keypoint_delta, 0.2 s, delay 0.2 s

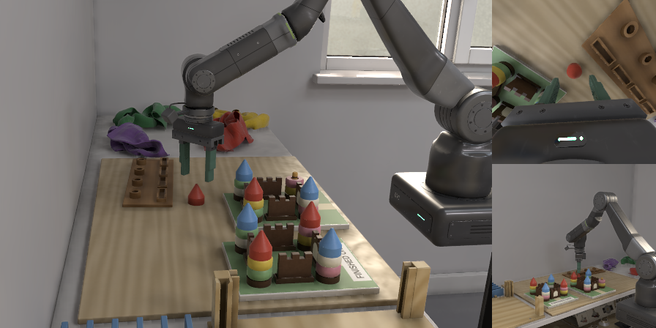R -90 434 1268, 0 100 0, -82 0 57, 58. Base. Camera 1339, 1 31 95, 100 -4 0

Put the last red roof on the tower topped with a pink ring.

R500509501499501499499500499
